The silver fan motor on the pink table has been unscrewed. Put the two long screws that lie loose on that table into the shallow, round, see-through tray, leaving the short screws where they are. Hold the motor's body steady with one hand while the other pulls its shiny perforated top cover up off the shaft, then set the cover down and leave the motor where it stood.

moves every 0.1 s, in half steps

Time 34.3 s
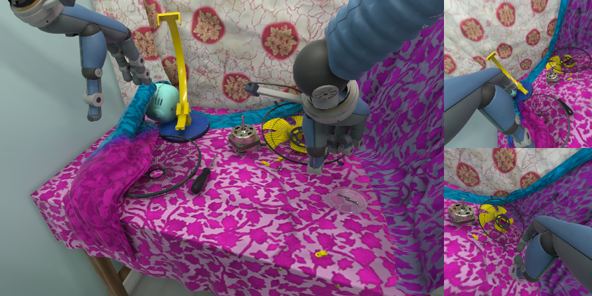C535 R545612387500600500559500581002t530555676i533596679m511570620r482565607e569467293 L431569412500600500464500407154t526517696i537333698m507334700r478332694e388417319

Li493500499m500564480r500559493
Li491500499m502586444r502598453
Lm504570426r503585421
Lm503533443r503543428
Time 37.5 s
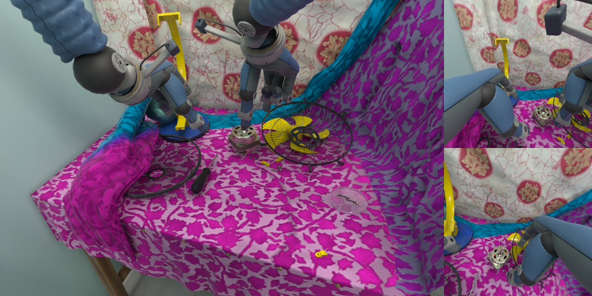C535 R510599430482598504557507582057t527518698i527631700m511570620r482565606e549479308 L473594425550583524527512404062t526485698i527365700m510430619r482436606e410445344

R446526565 L575562522506468464500
R455522556 L571566523506472471500
R465518542 L566568523505476474500
R478510525506502502500 L560570524504480478500
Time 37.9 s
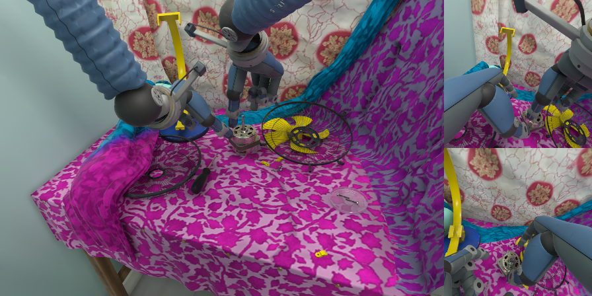C535 R503603439480598505557507582057t527517698i527631700m511570620r482565606e541489313 L484604430558574535543509410063t526486698i527364700m510430619r482436606e417461352

L555570524504482480500
L544562521503486484500
L535548516503490488500
L520528510502494492500
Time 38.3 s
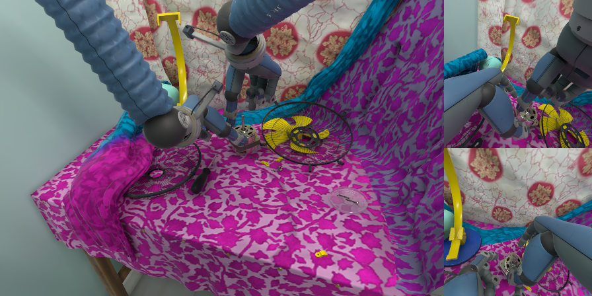C535 R502603440479598507558506582057t527517698i527631700m511570620r482565606e539490314 L491614434561568540551506414063t526486698i527364700m510430619r482436606e423476356

hold
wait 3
R501498496
L501498498
R501498496 L501496496
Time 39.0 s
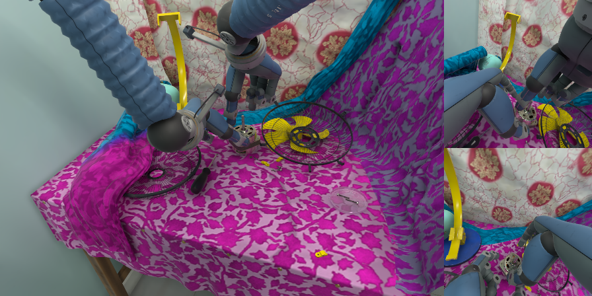C535 R502603440479598507558506582057t527517698i527631700m511570620r482565606e539490314 L492615434561568541552505414063t526486698i527364700m510430619r482436606e423479356

R502498494
L501494496
hold
R501496496
hold
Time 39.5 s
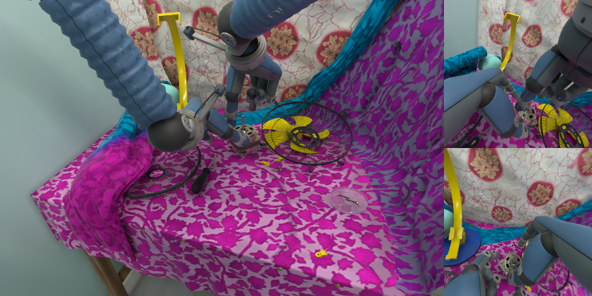C535 R502604440479598507558506582057t527517698i527631700m511570620r482565606e540490314 L492615434561568541552505414063t526486698i527364700m510430619r482436606e423479356

hold
R501510498500498500500 L506508502
R501526498 L511522505500498500500
R500544500 L518540509
R500556500500498500500 L521550514500496500500
